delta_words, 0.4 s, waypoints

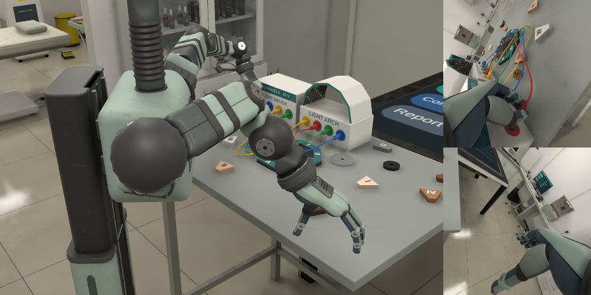R 162 517 689, 0 100 0, 95 0 -31, 81, tips 13 -10 103, 18 89 104, 3 90 105, -11 90 102. L 87 667 1668, 2 99 16, -53 -12 84, 7, tips 13 -29 104, 20 -47 106, 6 -49 105, -8 -36 47. Base. Camera 718, -1 45 89, 100 3 0

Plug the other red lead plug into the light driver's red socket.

R right 0 L right 9 up 1 away 8 tipaway 2 tipright 2 close 7t502477490i498512495m498512494r500499500 B500500500
